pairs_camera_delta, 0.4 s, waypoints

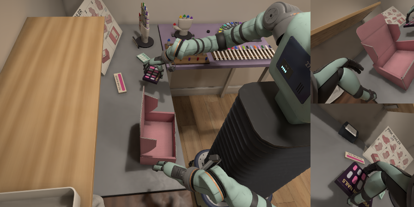R -8 -144 1081, -8 62 78, -93 -33 16, 71, tips 13 -1 105, 17 82 106, 3 83 106. L 43 222 725, -14 37 92, 93 36 0, 62, tips 13 -2 105, 17 -77 106, 4 -76 105. Base. Camera 837, 5 -63 -77

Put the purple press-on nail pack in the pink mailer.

R: position x=+45 y=+54 z=-59 rotation rx=+1.7 ry=-10.0 rz=-7.7 grip=-15 thumb thumb_x=-1 thumb_y=+9 thumb_z=+1 index index_x=+0 index_y=-7 index_z=+1 middle middle_x=+0 middle_y=-2 middle_z=+0 | L: position x=+0 y=+0 z=+0 grip=+1 thumb thumb_x=+0 thumb_y=-1 thumb_z=+0 index index_x=+0 index_y=+0 index_z=+0 middle middle_x=+0 middle_y=+1 middle_z=+0
